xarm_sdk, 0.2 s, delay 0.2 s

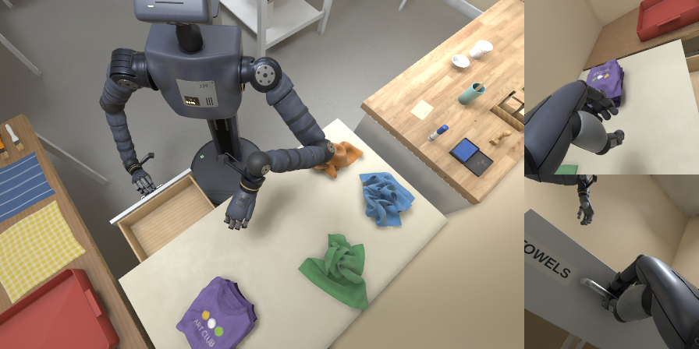R 328 -273 715, 70 63 -34, 23 26 94, 0, tips 15 39 124, 20 51 125, 5 50 124, -13 51 122, -29 51 110. L 505 140 1022, 10 -13 -99, -93 35 -14, 25, tips 15 -27 124, 21 -67 125, 4 -66 125, -13 -67 122, -28 -69 110. Base. Camera 695 225 1839, -38 0 -92, -3 100 2
right.set_servo_cartesian([328.0, -272.7, 715.2, 110.1, 2.1, 133.0])
right.set_gripper_position(0)
right.move_thumb(15.3, 38.9, 123.6)
right.move_index(19.9, 50.9, 125.3)
right.move_middle(4.7, 50.2, 123.9)
right.move_ring(-12.9, 51.4, 121.6)
right.move_little(-28.5, 51.1, 109.7)
left.set_servo_cartesian([505.0, 140.0, 1022.1, -172.1, -5.2, -111.2])
left.set_gripper_position(218)
left.move_thumb(15.1, -26.8, 124.2)
left.move_index(21.1, -66.6, 125.3)
left.move_middle(4.0, -66.3, 125.2)
left.move_ring(-12.7, -66.8, 121.8)
left.move_little(-27.6, -68.7, 109.6)
base.move(0.0, 0.0, 0.0)

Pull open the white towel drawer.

right.set_servo_cartesian([316.3, -282.9, 716.0, 110.0, 1.5, 133.0])
right.move_thumb(20.1, 72.0, 106.3)
right.move_index(19.4, 31.1, 115.6)
right.move_middle(4.9, 45.7, 121.4)
right.move_ring(-12.0, 45.5, 119.7)
right.move_little(-26.5, 47.0, 108.2)
left.set_servo_cartesian([504.4, 139.3, 1022.6, -172.1, -5.2, -111.2])
left.set_gripper_position(221)
left.move_thumb(14.8, -26.1, 124.5)
left.move_index(21.1, -66.5, 125.3)
left.move_ring(-12.7, -66.7, 121.9)
left.move_little(-27.5, -68.9, 109.6)
